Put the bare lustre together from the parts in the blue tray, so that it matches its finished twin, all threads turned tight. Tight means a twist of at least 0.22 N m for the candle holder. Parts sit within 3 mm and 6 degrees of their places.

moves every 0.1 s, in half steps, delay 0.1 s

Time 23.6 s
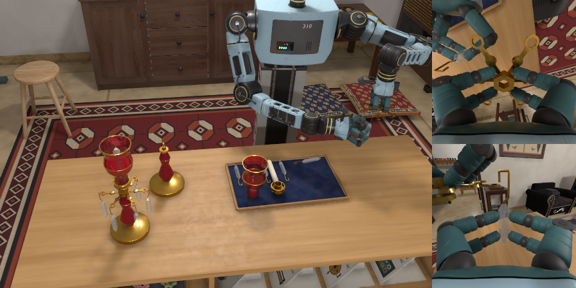C539 R641736554597500477477500403012t519486608i519514608m481514608r481486608e532737620 L648724573500600500523500597022t519519609i519481609m481481609r481519609e699691626

R524500503
R530500505e518488487
R530500505e515486484
R522502503500502500500e509488482
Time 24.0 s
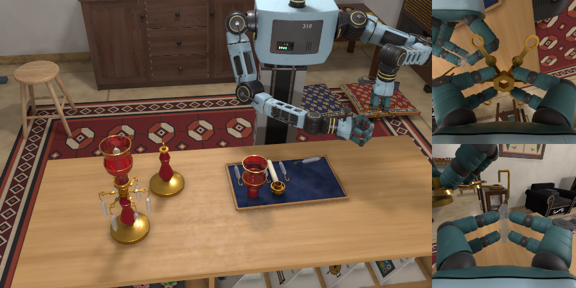C539 R644736555597500477477499403012t519486608i519514608m481514608r481486608e535736620 L648724573500600500523500597022t519519609i519481609m481481609r481519609e699691626

R514504502e506490486
R506504502e504494490
R502508502e502496494
R500514502e502496496
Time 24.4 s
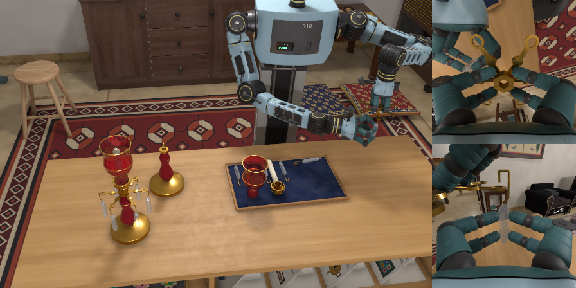C539 R647736555597500476476500403012t519486608i519514608m481514608r481486608e536735619 L648724573500600500523500597022t519519609i519481609m481481609r481519609e699692626

R500518502e500496494
R500518502e500496494
R498516502e498496492
R498512500e500496494
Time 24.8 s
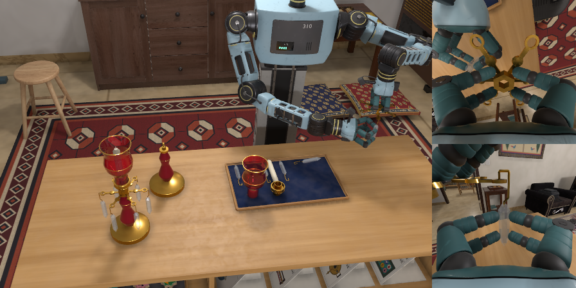C539 R647738555597500476476500403012t519486608i519514608m481514608r481486608e536735619 L648724573500600500523500597022t519519609i519481609m481481609r481519609e699692626

Re500496494
hold
R498502502
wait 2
R498504502
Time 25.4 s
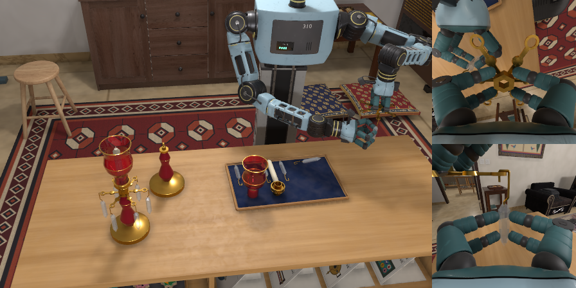C539 R647740555597500476476500403012t519486608i519514608m481514608r481486608e536735619 L648724573500600500523500597022t519519609i519481609m481481609r481519609e699692626

R498504502498498498500i500498500m500498500
Rt500501500i500499500m500499500r500501500
Rt500499500i500501500m500501500r500499500
R498502502500500500500t500496500i500503499m500503499r500496500
Rt500494500i500505500m500505500r500495500
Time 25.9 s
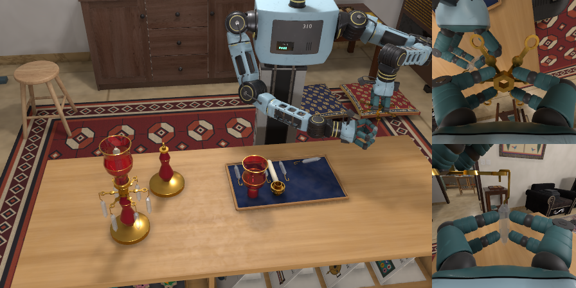C539 R647740555597499477477499403013t519486609i519515609m481515609r481486609e537735619 L648724573500600500523499597022t519519609i519481609m481481609r481519609e699692626

Rt500494500i500506500m500506500r500494500
Ri500504500m500504500 Li500513491m500513491
Ri500502500m500502500
R494502502
